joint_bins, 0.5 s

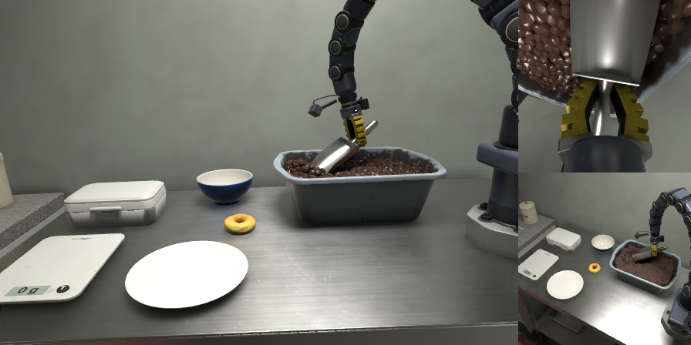R joints 50 12 -8 26 11 18 119, 234 -256 158, -23 11 -97, 19 -97 -15, 10. Camera 481 594 330, 0 -96 -28, -100 1 -4

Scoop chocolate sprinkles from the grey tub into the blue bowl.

128 128 128 128 128 128 128 4
